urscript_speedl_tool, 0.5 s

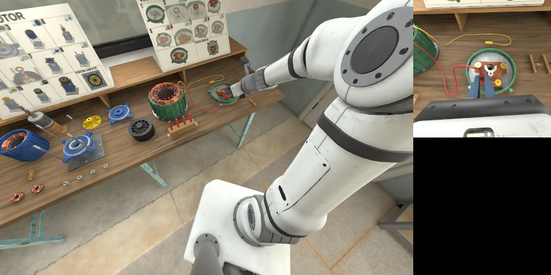R 108 442 545, -42 71 57, 80 -1 59, 10. Camera 1316, 0 84 54, 100 0 0

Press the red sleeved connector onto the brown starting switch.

speedl(in_tool([-0.020, -0.001, 0.014, 0.00, 0.00, 0.00]), a=5)
rq_move(255)
